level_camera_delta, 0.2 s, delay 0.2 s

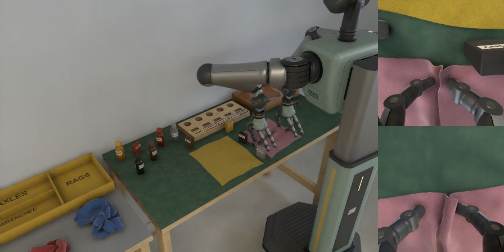R 453 1064 1492, -1 100 -1, 57 0 -82, 38, tips 0 -32 145, 23 103 129, 0 24 146, -23 103 129. L 291 1064 1386, 1 100 -1, -57 2 82, 13, tips 0 16 145, 23 -103 129, 0 -16 147, -23 -103 129. Base. Camera 1083, -3 57 82, 100 6 0

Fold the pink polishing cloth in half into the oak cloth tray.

R501502500500500499494t500501501i500500500m500494500r500500500 L499501500500500500492t500494500i500501500m500503499r500500500 B500500500
